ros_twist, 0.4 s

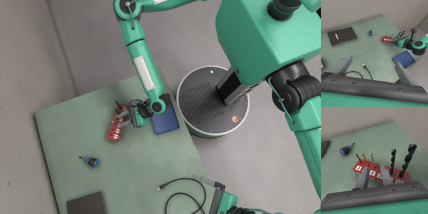R 661 58 920, 86 -10 -50, -13 -99 -1, 29. L 523 415 1163, 56 -53 -64, -67 -74 2, 110. Camera 571 282 1820, -10 -23 -97, -93 37 1

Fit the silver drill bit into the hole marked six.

right_twist: {linear: {x: -0.120, y: 0.016, z: 0.134}, angular: {x: 0.00, y: 0.00, z: 0.01}}
right_gripper: {position: 0.061}
left_twist: {linear: {x: 0.000, y: 0.000, z: 0.000}, angular: {x: 0.00, y: 0.00, z: 0.00}}
left_gripper: {position: 0.110}
